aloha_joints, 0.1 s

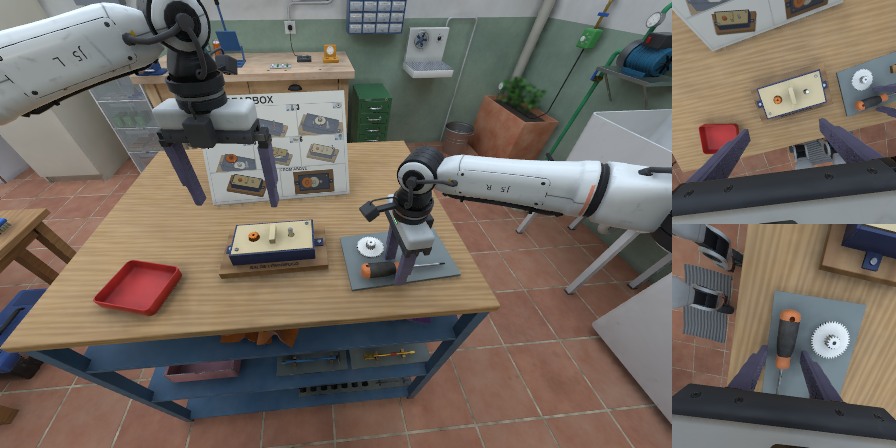R joints 88 26 -101 84 -91 78 -43, 507 -121 886, 0 0 -100, 98 20 0, 60. L joints 101 36 -87 84 -82 101 -131, 516 198 1073, 0 0 -100, 0 -100 0, 128. Torso joints 397. Camera 152 3 1369, 71 2 -70, 3 -100 0
[1.764, 0.628, -1.511, 1.464, -1.431, 1.759, -2.287, 1.00, 1.539, 0.455, -1.771, 1.472, -1.580, 1.356, -0.747, 0.47, 0.397]

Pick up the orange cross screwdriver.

[1.764, 0.628, -1.511, 1.464, -1.431, 1.759, -2.287, 1.00, 1.540, 0.455, -1.771, 1.472, -1.579, 1.356, -0.747, 0.16, 0.397]
